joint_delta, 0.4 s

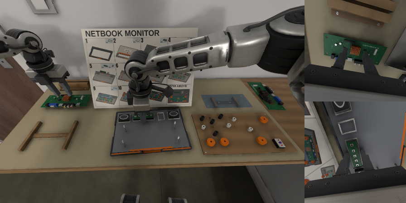R joints 99 2 -108 89 -80 72 -14, 392 58 883, 0 0 -100, -99 -14 0, 31. L joints 107 64 -118 85 -81 78 25, 469 406 906, 0 0 -100, 9 -100 0, 41. Torso joints 383. Base. Head 4 47. Camera 119 5 1255, 68 4 -73, 7 -100 0

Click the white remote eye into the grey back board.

R523516518517518520498500 B500500500
